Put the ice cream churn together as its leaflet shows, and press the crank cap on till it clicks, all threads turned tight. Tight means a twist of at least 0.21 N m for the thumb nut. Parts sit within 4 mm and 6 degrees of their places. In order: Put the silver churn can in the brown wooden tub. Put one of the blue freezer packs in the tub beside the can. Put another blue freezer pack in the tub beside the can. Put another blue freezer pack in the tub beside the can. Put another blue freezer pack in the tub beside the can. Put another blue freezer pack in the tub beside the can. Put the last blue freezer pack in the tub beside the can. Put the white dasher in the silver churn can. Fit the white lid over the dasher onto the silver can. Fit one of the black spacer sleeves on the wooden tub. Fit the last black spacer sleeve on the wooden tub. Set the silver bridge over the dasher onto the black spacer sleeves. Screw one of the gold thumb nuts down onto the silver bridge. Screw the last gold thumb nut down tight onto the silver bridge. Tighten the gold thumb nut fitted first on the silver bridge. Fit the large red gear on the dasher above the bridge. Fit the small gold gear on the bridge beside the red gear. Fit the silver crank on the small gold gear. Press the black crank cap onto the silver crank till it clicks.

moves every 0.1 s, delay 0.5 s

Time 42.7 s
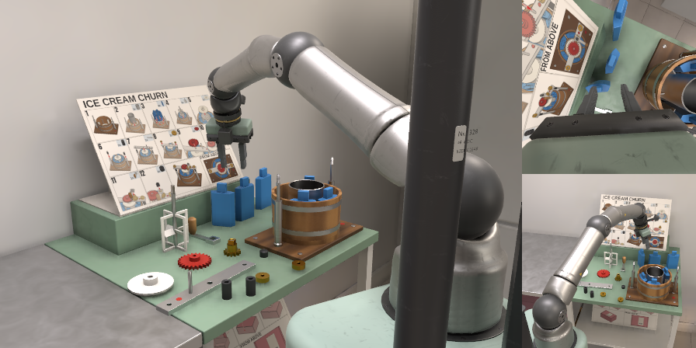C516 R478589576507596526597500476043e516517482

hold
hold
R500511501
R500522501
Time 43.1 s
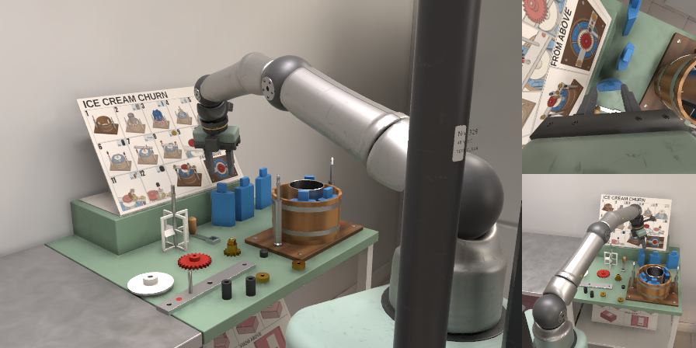C516 R473592577507596526597500475043e513524483

R501525501
R500520500
R500511500
hold
hold
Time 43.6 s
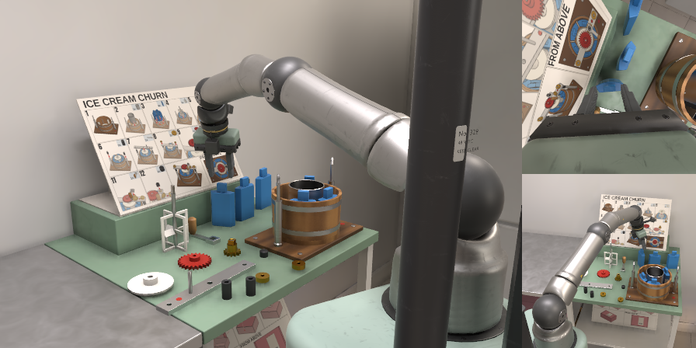C516 R473596577507596526597500476043e513525484

R500500500500500500469
hold
hold
hold
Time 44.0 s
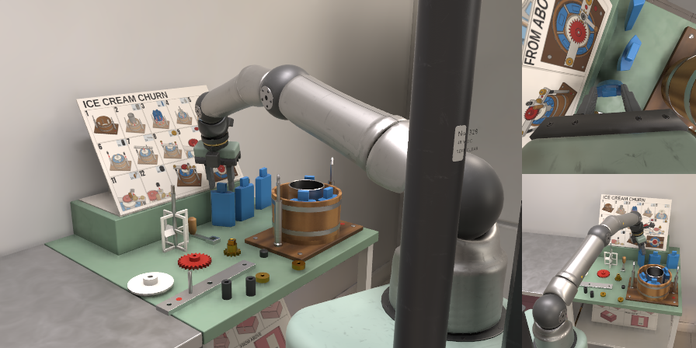C516 R473603577507596526597500476043e513528484

hold
hold
R500487500
R501473499
R506459498501503500500
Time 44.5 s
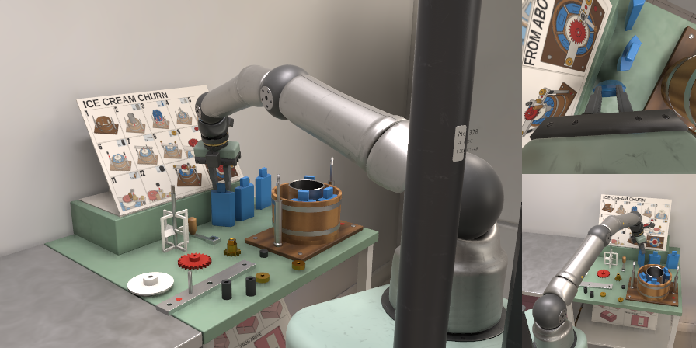C516 R473603577507596526597500476025e513528484

R512453497500506500500
R524453495500511500500
R535459493500516500500
R542465490500520500500
R546471489500522500500
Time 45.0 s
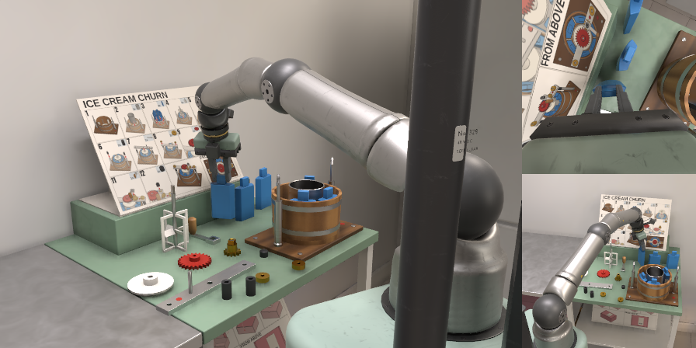C516 R473595577507596526597500475025e513526484

R549475488500524500500
R551477487499525500500
R552480487499525500500
R552484487500524499500
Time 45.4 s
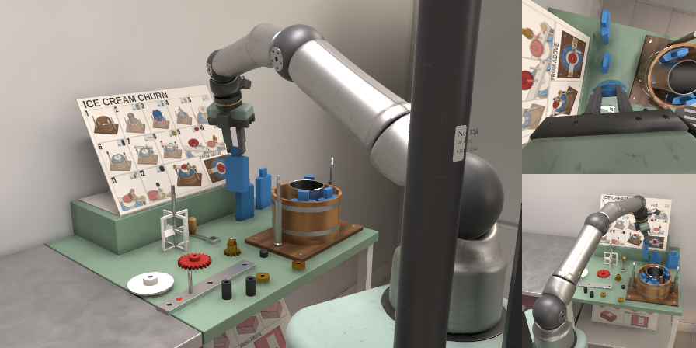C516 R485576574512596525590500456025e517511480

R552487487500522499500
R553490487500520500500
R553496487500516500500
R549502488499512500500
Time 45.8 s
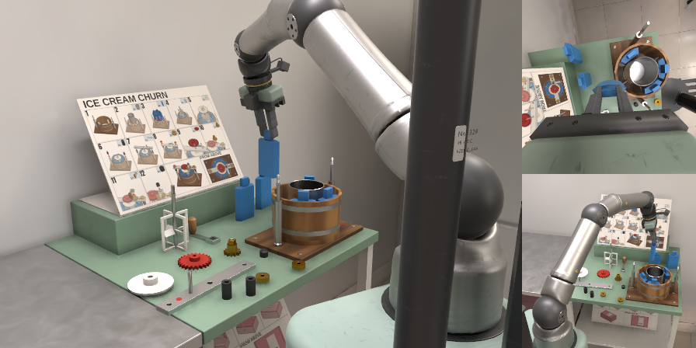C516 R507565569520596519568501427025e524497474

R533510492499507500500
R515517497
R504512499
R501504500
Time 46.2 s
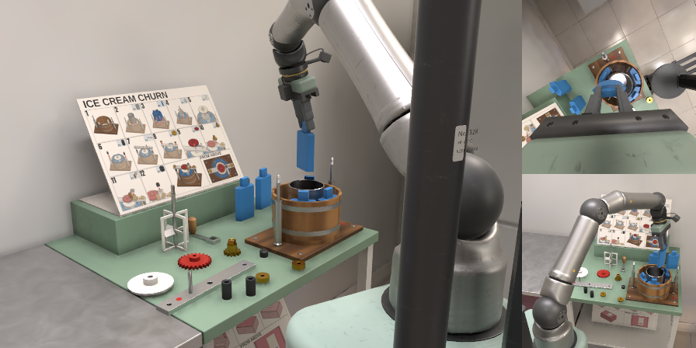C516 R531560564525596512541501409025e531489470

hold
hold
hold
hold
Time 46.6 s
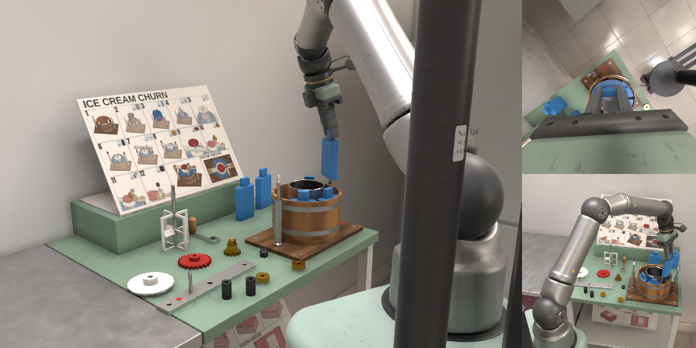C516 R543565561526596509532500405025e535486469

hold
R499499500
hold
R499500500
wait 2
R501510499
R502521499
R501530500
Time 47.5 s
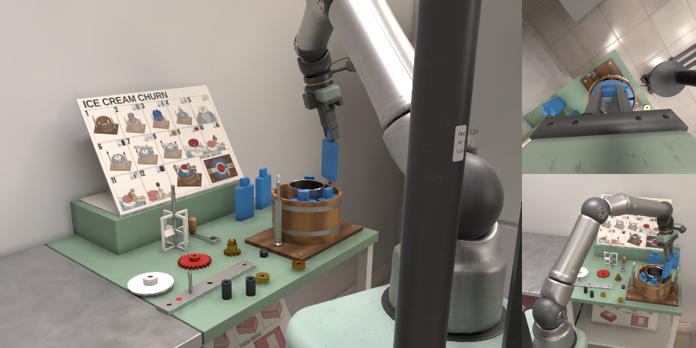C516 R543565562526596509533500405025e535486469

R500536500
R500540499
R500540500
R500535500
R500529500
